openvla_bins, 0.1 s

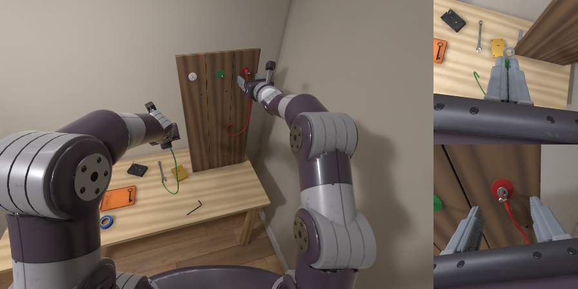R 129 -265 746, -25 -61 76, 97 -18 18, 66. L -184 -22 686, -14 11 98, 96 -24 17, 6. Base. Camera 911, 0 -72 -70

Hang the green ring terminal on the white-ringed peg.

133 139 118 127 131 130 179 135 120 126 139 125 137 0 128 128 128
